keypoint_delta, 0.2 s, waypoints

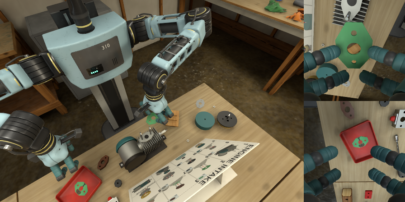R -310 506 151, 0 100 0, 54 0 -84, 39, tips 19 -28 112, 19 28 112, -19 28 112, -19 -27 112. L -17 524 324, 1 100 1, -72 0 69, 31, tips 19 23 109, 19 -24 110, -19 -15 106, -19 15 106. Base. Camera 723, -5 79 61, 100 7 0

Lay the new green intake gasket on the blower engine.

R500500499497500505503500498t500500500i500501500m500500500r500500500 L471497459517499493484499503t500493497i500510495m500500500r500501500 B501500500
